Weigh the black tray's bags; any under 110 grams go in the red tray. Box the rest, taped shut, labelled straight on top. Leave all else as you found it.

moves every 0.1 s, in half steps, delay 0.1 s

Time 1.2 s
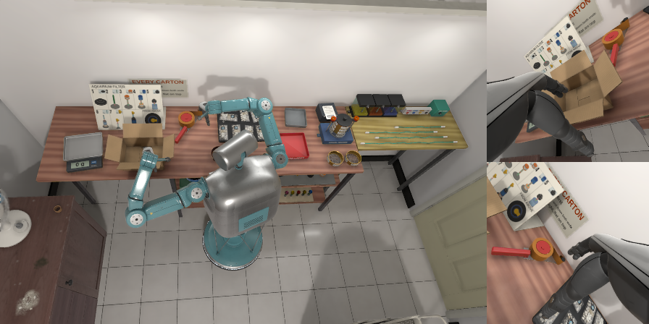C560 R480863529500600500457500590096t515488623i521606624m504606625e560832525 L415866451500600500543500410096t515512623i521394624m504394625e407861374

hold
R500494500 L500496500
R501482498e493506502 L501484498e499488502
R502466497e488506503 L502468497e499474502
R502454497502500501500e487498497 L502454497502500501500e498462503
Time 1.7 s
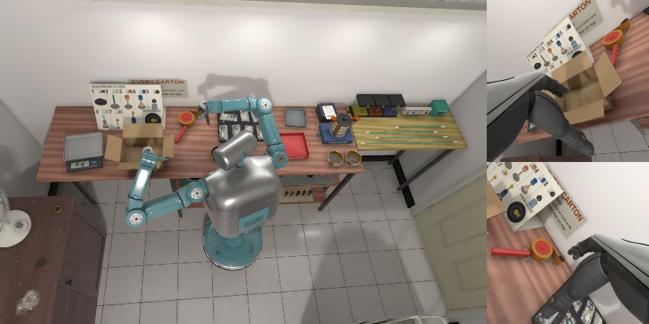C560 R480862528500600500457500590096t515488623i521606624m504606625e559832525 L415864451500600500543500410096t515512623i521394624m504394625e407860375

R501460498e489490494 L501458498e499462502
R500468500e492488494 L500466500e501466498
R499472502e495486494 L499474502e501468496
R500474500e496484495 L500474500e502470494
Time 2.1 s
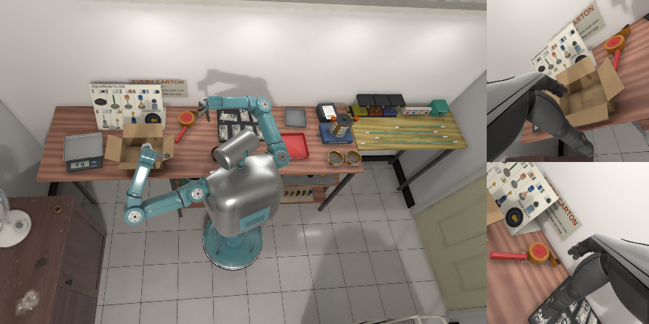C560 R480852528500600500457499590096t515488623i521606624m504606625e557830524 L415855451500600501543501410096t515512623i521394624m504394625e407853375

R500472500e496482492 L500470500e502468494
R500472500e496482492 L500470500e501466496
R500470500e496482492 L500470500e502466497
R498472499e495484494 L500472500e502468494
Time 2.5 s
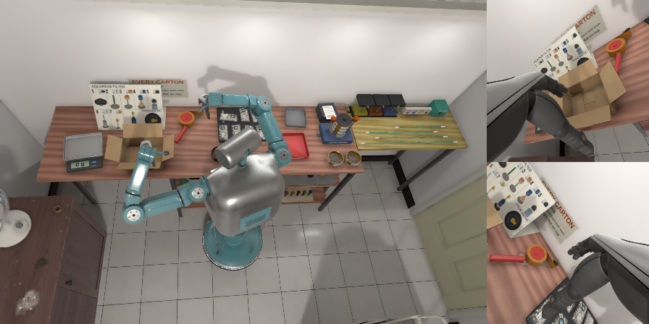C560 R480846528500600500457499590096t515488623i521606624m504606625e557827523 L415849451499600501543501410096t515512623i521394624m504394625e408846374

R500470500e493482492 L499470502e502464497
R500470500e495482494 L499470502e504464495
R499468502e493482492 L500468500e504462495
R499468502e492484491 L500466500e504460495
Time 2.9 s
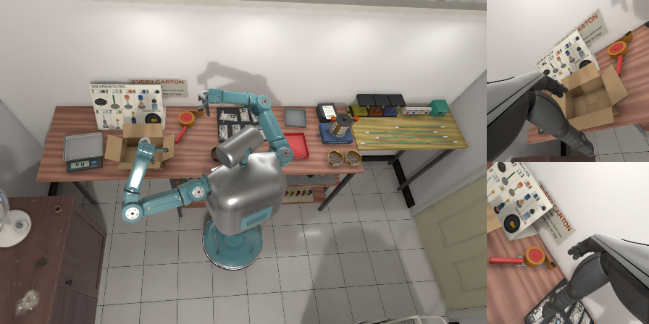C560 R480840528500600501457499590096t515488623i521606624m504606625e556823521 L415843451500600501543501410096t515512623i521394624m504394625e408838373

R499470502e490486490 L499468502e504460495
R499478502498500499500e491494493 L499476502498500499500e503464492
R500490503e489506494 L499490502e502478494
R500500503e494510498 Le500494497
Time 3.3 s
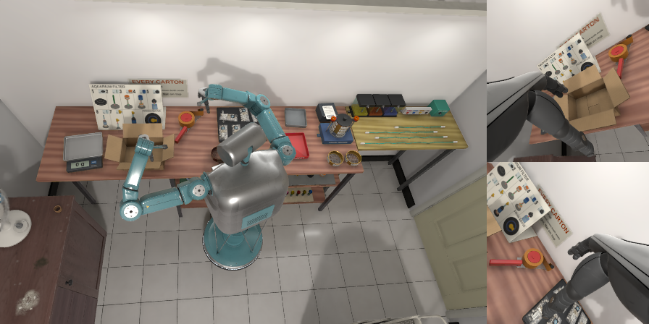C560 R480834528500600500457500590096t515488623i521606624m504606625e554820519 L415836451500600500543500410096t515512623i521394624m504394625e409830372

Le500502500
Le500500500
Le500500500
Le500500500
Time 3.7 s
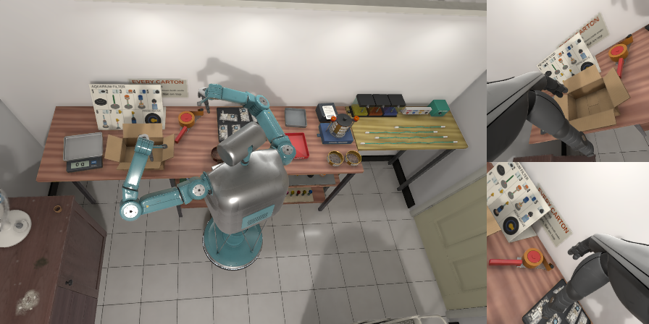C560 R480834529500600500457500590096t515488623i521606624m504606625e553822519 L415837451500600500543500410096t515512623i521394624m504394625e409829371

hold
hold
R518502499500504500500t500505501i500495501m500494500e515492507
R543506500497510500500t500511501i500489501m500489500e541486516
R569508503497518500500t500511501i500488501m500488500e566480523
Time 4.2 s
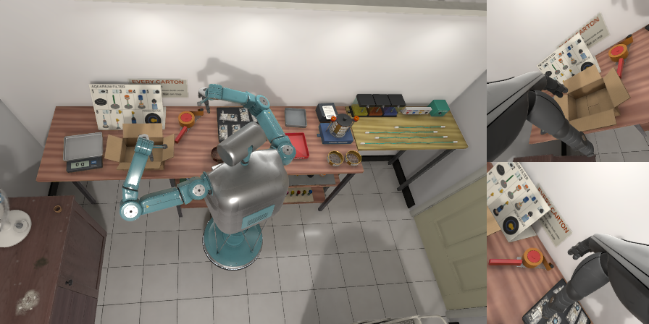C560 R481834528500600500457500591096t515489623i521604625m504605625e554821520 L415837451500600500543500410096t515512623i521394624m504394625e409829371

R589512503496522499500t500511500i500489500m500488500e584476525
R600516502494524501500t500511501i500494501m500497500e596470519
R604516503493526499500t500501500i500499500m500499500e604464513
R607514502493526499500t500504500i500498500m500498500e604460503
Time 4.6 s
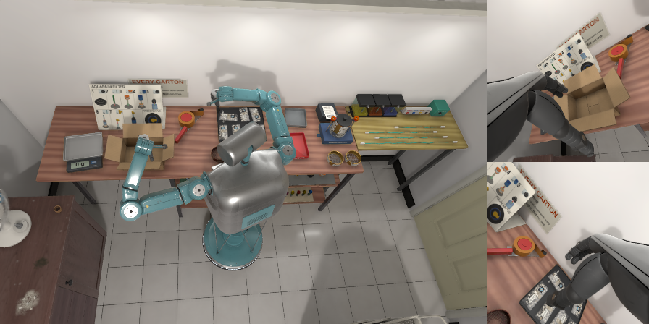C560 R498837529499600497471502596072t515503625i521590626m504591625e571816525 L415837451500600500543500410096t515512623i521394624m504394625e409829371

R607516502493526499500t501518499i500489500m500492500e605460493
R606514501494526498500t500500499i500501500m500498500e603460484
R606514501494526498500i500502500e601466477
R606514501493526499500t499490500i500505499m500502500e601466467
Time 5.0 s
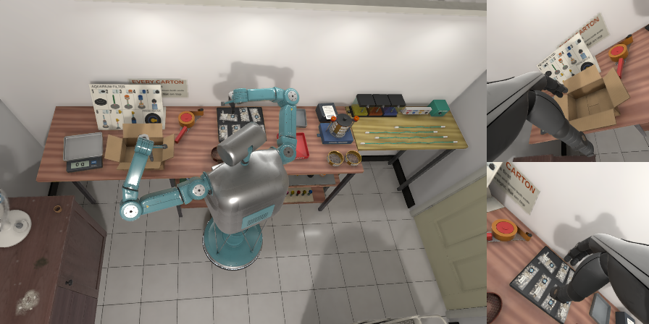C560 R521841529499600493490507599056t516514625i521584626m504587625e594808524 L415837451500600500543500410096t515512623i521394624m504394625e409829372

R606516504493526499500e601474462
R606516504493526499500e593498466
R604516503494526498500e586520471
R604516503494526498500e582532470
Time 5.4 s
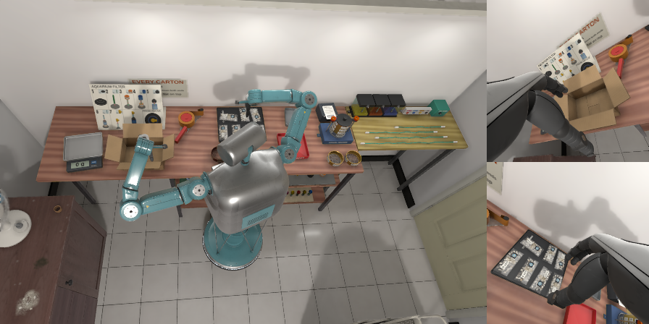C560 R543844530496599489509511599070t515504624i521589625m504589625e615804517 L415836451500600500543500410096t515512623i521394624m504394625e409829371

R604516503494526498500e580538466
R603516501496524499500e575538459
R594514502496522499500
R574510502496518499500
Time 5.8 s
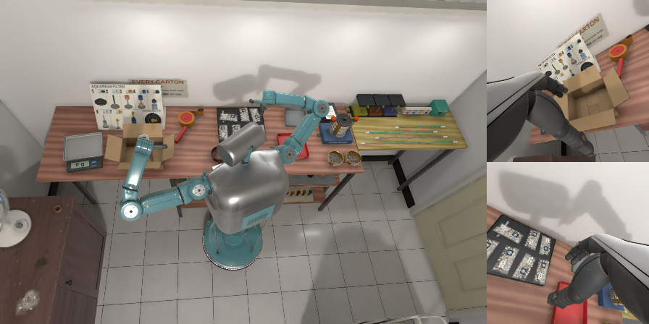C560 R566848530494599486528515595070t515504624i521589625m504589625e633812509 L415837451500600500543500410096t515512623i521394624m504394625e409829371

R550508501497514498500
R524504501
hold
R500500500500500500500
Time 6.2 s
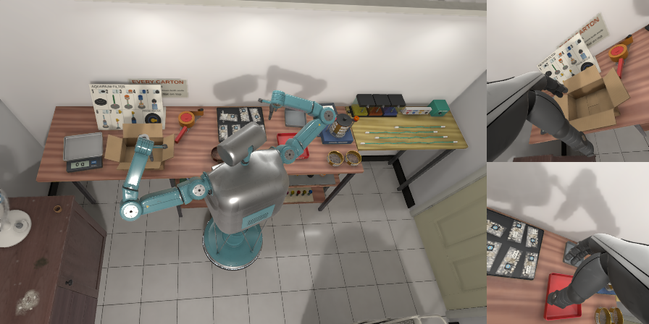C560 R577849531493599484537517591070t515504624i521589625m504589625e641817504 L415836451500600500543500410096t515512623i521394624m504394625e409829371

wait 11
Le500500500
Le500500500
Le500500500
Le500500500
Le500500500
Le500500500
Le500500500
Le500500500
Le500500500
Le500500500
Le484544541
Le478566561
Le473578590
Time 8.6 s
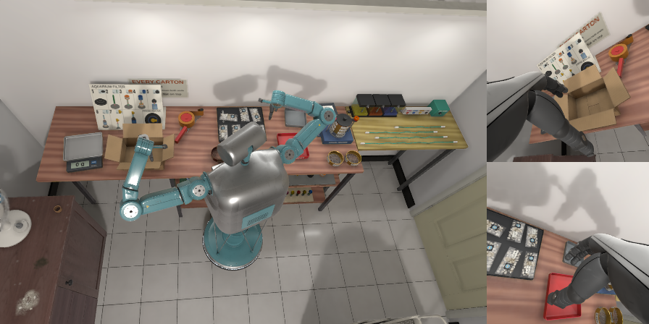C560 R577849531493599484537517591070t515504624i521589625m504589625e641817504 L415837451500600500543500410096t515512623i521394624m504394625e409830371

Le467592624
Le465588643
hold
hold
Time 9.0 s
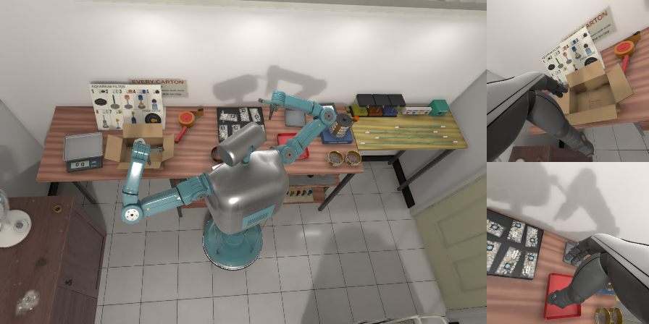C560 R577849530493599484537517591070t515504624i521589625m504589625e641818504 L411839446504600501550499413096t515512623i521394624m504394625e409840373

hold
hold
hold
R496512502500490500500 L511514509500506500500t500497501i500503501m500503500e502500494
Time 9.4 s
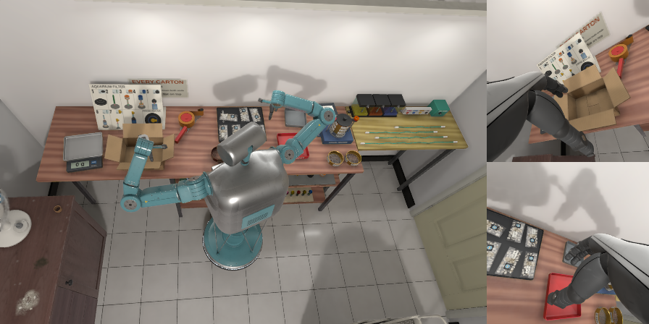C560 R577849531493599484537517591070t515504624i521589625m504589625e641817504 L415836452500600500543500410096t515512623i521394624m504394625e405844388

R488524506502478501500 L521528522500512500500t500492501i500508501m500509500e502500484
R487536510503470500500 L535546537500518500500t500488501i500511501m500512500e504494475
R486542512503466500500 L547560547500522500500t500488500i500512500m500512500e503494477
R484542511504464501500 L552568551501526498500t500496500i500502500m500501500e502512501
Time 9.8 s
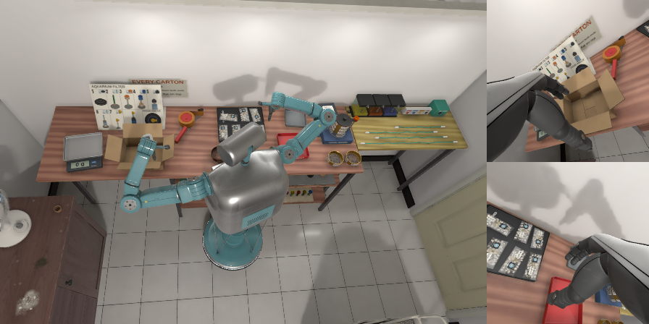C560 R575854532495599484525516596070t515504624i521589625m504589625e642820503 L419842456500600499536499407087t515504625i521403626m504402625e405843386

R484542511504464501500 L554572555501528498500t500481501i500511501m500506500
R483542512504464501500 L554572557503530500500t500497500i500503500m500504500
R483542515504464501500 L553570559502530501500t500486500i500509500m500506500
R484542511504464501500 L551570562500528500500t500506499i500497499m500501500
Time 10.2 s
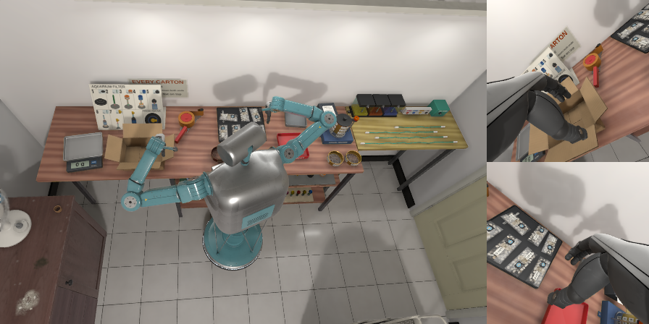C560 R572863534499599486499514599070t515504624i521589625m504589625e644824502 L430857467500600500517500401064t515490625i521413626m504409625e406849390

R484542511503464500500 L547568567500528500500i500498499
R483542512502464501500 L540566572501528498500
R483542512503464502500 L535564575501530498500i500499500
R486542512504464501500 L530560579502528501500
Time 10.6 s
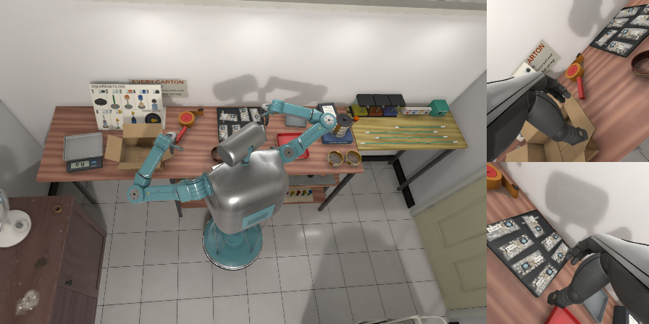C560 R569872537503599489472512595070t515504624i521589625m504589625e646828501 L440872481500600499496499400068t515495624i521411625m504411625e408861403

R486540512504464501500 L526558584502528501500
R484542511503464502500 L522556588500528500500
R484542511503464502500 L518554590501528498500
R486542512503464502500 L517554589503528500500
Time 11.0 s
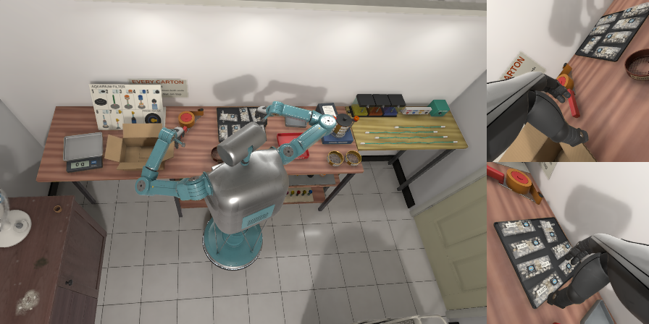C560 R565881539504600492448509585070t515504624i521589625m504589625e646830500 L446885499500600499475499403070t515496624i521411625m504411625e414869418

R485542513502464504500 L515554588502528501500
R483542512502464504500 L517554589502528501500
R484542511502464504500 L517552589502526501500
R484542511502464504500e489500514 L517550586501526498500
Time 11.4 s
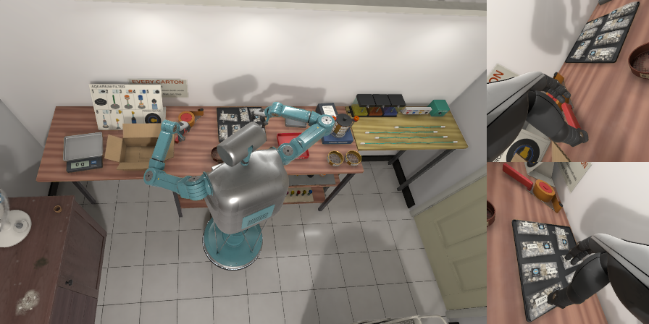C560 R562890542504600495427506568070t515504624i521589625m504589625e645832501 L450896518499600499455499411070t515496624i521411625m504411625e422872433

R486542512500464503500 L514546579501524498500
R485540513503464502500 L509536563502518501500
R484542511503464502500 L507526543502512501500
R484542511503464502500 L504512521
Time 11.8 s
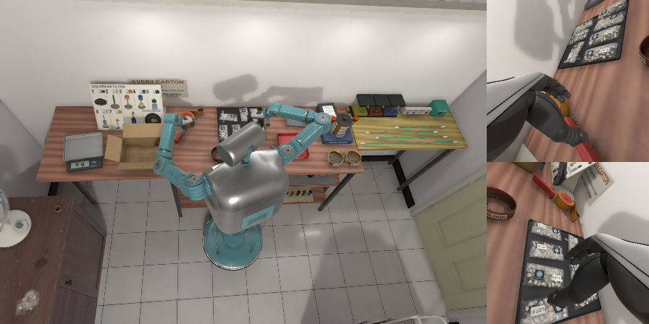C560 R559899545503600497411504546070t515504624i521589625m504589625e642832505 L453906534499600499440499420070t515496624i521411625m504411625e432870447

R486542512502464504500 L501502506501502498500
R486540512502464504500
R486540512503464502500
R487536510503468502500
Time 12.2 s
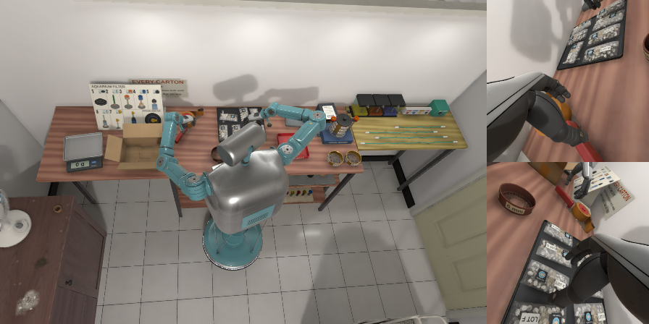C560 R555908547501600499402501522070t515504625i521589625m504589625e636835510 L453908537500600500438500422070t515496624i521411625m504411625e434869450

R489528507502474501500
R494516505502484501500
hold
R500500500500500500500
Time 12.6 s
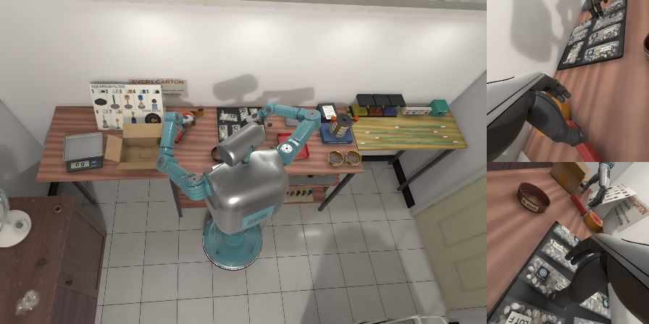C560 R553914549500600500400500503070t515504624i521589625m504589625e632838514 L453908537500600500438500422070t515496624i521411625m504411625e434869450

hold
hold
R497516500500498500500
R496532502
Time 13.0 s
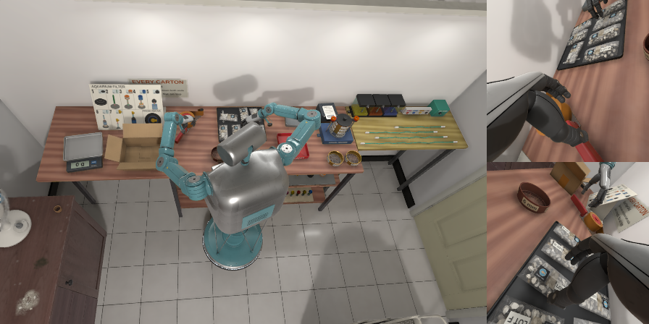C560 R553914549500600500400500503070t515504624i521589625m504589625e631838514 L453908537500600500438500422070t515496624i521411625m504411625e434869450

R495540504500496500500e480512512
R495538504
R496534502
R500532500 L500502500
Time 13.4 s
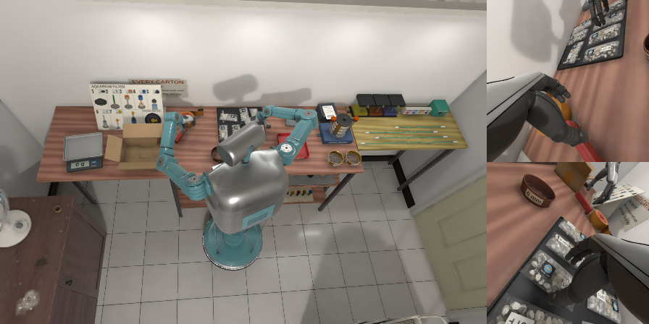C560 R552922549500600500400500501070t515504624i521589625m504589625e628841516 L453908537500600500438500422070t515496624i521411625m504411625e434869450

R502530501
R500526500
R500516500
hold
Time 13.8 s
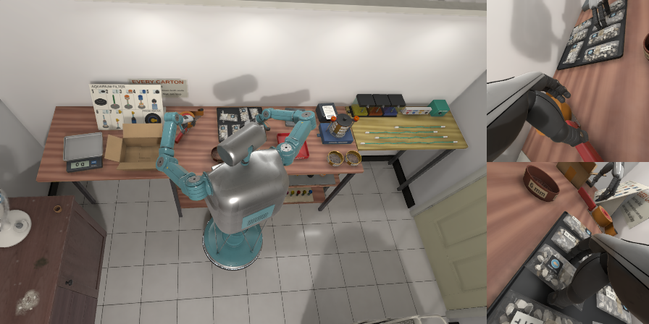C560 R552928550499600500400499501070t515504624i521589625m504589625e626844516 L453908537500600500438500422070t515496624i521411625m504411625e434869450

hold
Rt500502500i500497500m500497500
Rt500508500i500491500m500492500
Rt500512500i500487500m500488500
Rt500512500i500488500m500488500
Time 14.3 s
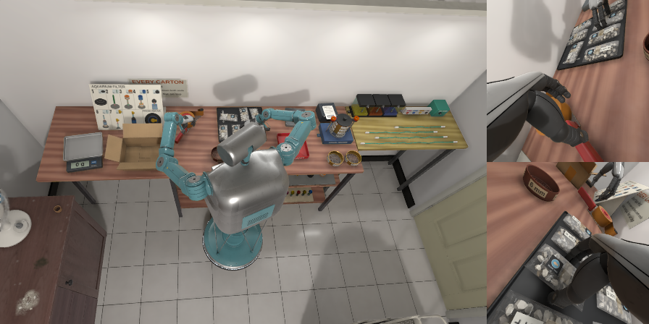C560 R552928550499600500400499501063t515506624i521583625m504584625e626844516 L453908537500600500438500422070t515496624i521411625m504411625e434869450

Rt500511500i500488500m500488500
Rt500511500i500488500m500488500
Rt500511500i500488500m500488500
Rt500507500i500487500m500487500
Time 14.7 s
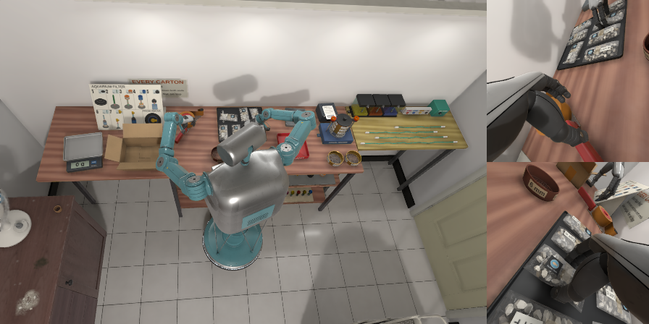C560 R552928550500600500400500501042t515514625i521571626m504570626e626844516 L453908537500600500438500422070t515496624i521411625m504411625e434869450

Rt501503499i500497499m500498499
Rt501509498i500494498m500497498
Rt501511499i500494498m500497499
hold
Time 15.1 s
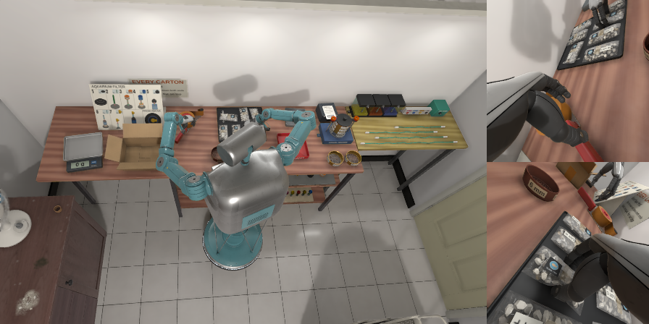C560 R552928550499600500400499501033t515517624i521565625m504565625e626844516 L453908537500600500438500422070t515496624i521411625m504411625e434869450

hold
Ri499495499
Rt500508499m500497499
hold
R501494498i500496499
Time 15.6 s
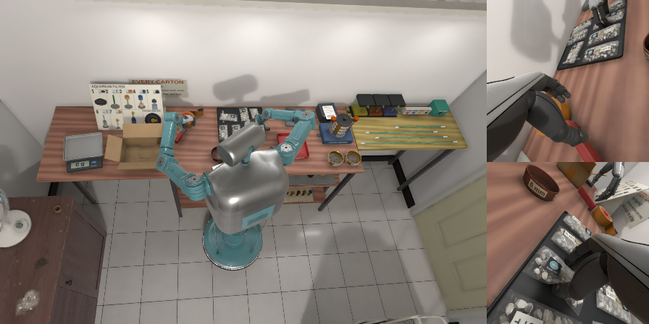C560 R552928550500600500400500501027t515520625i521561625m504563625e626844516 L453908537500600500438500422070t515496624i521411625m504411625e434869450

R500474500t501508499
R490452500500502500500m500497500
R474440500500508500500 L500498500
R449442501500516500500t500507498i500496499m500497499e479462517
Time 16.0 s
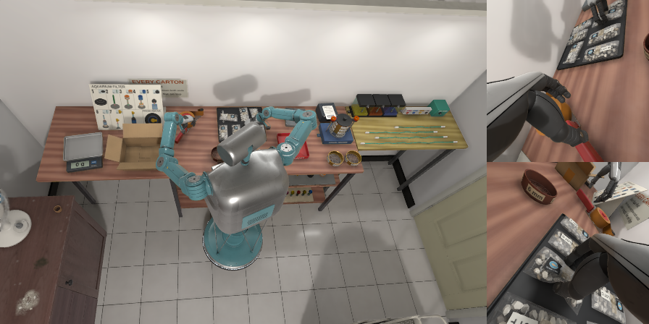C560 R551923550500600500400500501024t515522624i521561625m504562625e628842516 L453908537500600500438500422070t515496624i521411625m504411625e434869450

R421448504500526500500t500507499m500497499
R402454505500532500500t500507499i500495499
R398456504499534502500
R398456504499534502500m500497499
